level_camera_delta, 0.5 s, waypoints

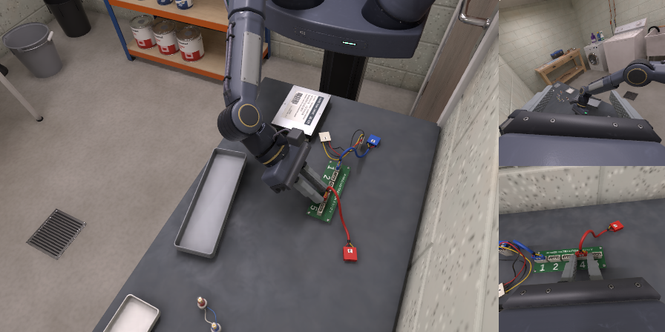R 106 622 376, 69 64 -34, -44 0 -90, 20. L 223 240 626, -88 17 -43, -33 43 84, 110. Camera 1469, -5 81 58, 100 6 0

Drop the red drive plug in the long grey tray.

R505486498500500500481 L500500500500500500500
